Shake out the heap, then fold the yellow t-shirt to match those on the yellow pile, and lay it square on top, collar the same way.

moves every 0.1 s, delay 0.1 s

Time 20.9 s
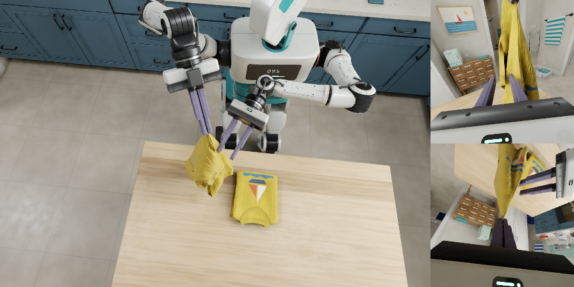C566 R497660325523572434593502536002e455656424 L510703326450521416414500551038e618686371

hold
hold
hold
hold
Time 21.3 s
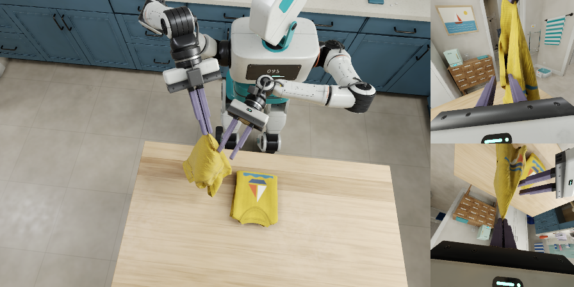C566 R497660325524572434593502536002e455656424 L510703326450521416414500551035e617686371

hold
hold
hold
hold
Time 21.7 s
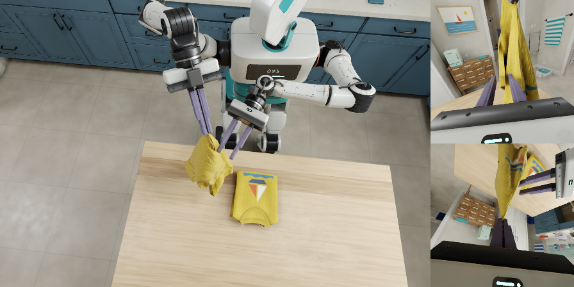C566 R497660325524572434593502536002e455656424 L510703326450521416414500551035e617686371

hold
hold
hold
hold
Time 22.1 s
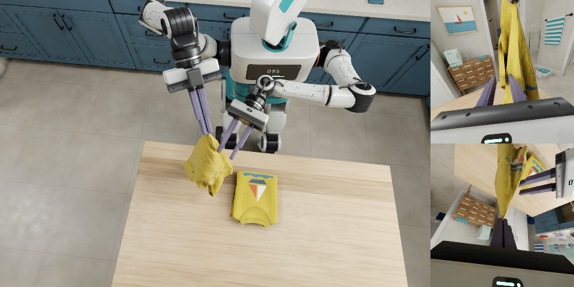C566 R497660325524572434593502536002e455656424 L510703326450521416414500551035e617686371

hold
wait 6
L500500499500498500500
L500501496500496500500
L499501494500495500500
